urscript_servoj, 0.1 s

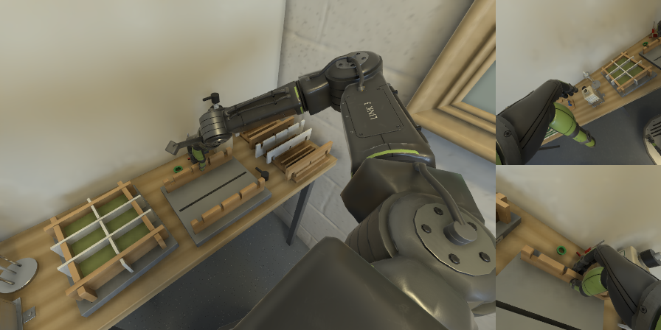R joints 95 52 -117 102 50 -49 77, 541 -252 825, -1 4 -100, 100 -9 -1, 9, tips 15 32 125, 24 55 126, 6 56 125, -10 43 56, -22 41 51. L joints 27 116 32 135 -58 86 -127, 250 260 1176, 0 0 -100, -100 0 0, 96, tips 15 12 123, 21 -106 124, 4 -106 125, -13 -107 122, -28 -104 102. Torso joints 369. Base. Head -41 47. Camera 81 -52 1337, 51 -45 -73, -66 -75 0
servoj([1.6620, 0.9105, -2.0440, 1.7881, 0.8744, -0.8596, 1.3435]) # right
rq_move(232) # right
set_thumb([0.015, 0.032, 0.125]) # right
set_index([0.024, 0.055, 0.126]) # right
set_middle([0.006, 0.056, 0.125]) # right
set_ring([-0.010, 0.043, 0.056]) # right
set_little([-0.022, 0.041, 0.051]) # right
servoj([0.4715, 2.0262, 0.5610, 2.3536, -1.0041, 1.4937, -2.2112]) # left
rq_move(0) # left
set_thumb([0.015, 0.012, 0.123]) # left
set_index([0.021, -0.106, 0.124]) # left
set_middle([0.004, -0.106, 0.125]) # left
set_ring([-0.013, -0.107, 0.122]) # left
set_little([-0.028, -0.104, 0.102]) # left
set_torso([0.369])
set_base([0.000, 0.000, 0.0000])
set_head([-0.7159, 0.8224])

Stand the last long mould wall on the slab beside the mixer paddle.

servoj([1.6611, 0.9103, -2.0446, 1.7868, 0.8743, -0.8591, 1.3434]) # right
rq_move(216) # right
set_thumb([0.015, 0.028, 0.125]) # right
set_index([0.024, 0.059, 0.126]) # right
set_middle([0.006, 0.060, 0.125]) # right
set_ring([-0.010, 0.043, 0.055]) # right
set_little([-0.021, 0.041, 0.051]) # right
set_base([0.000, 0.000, -0.0002])
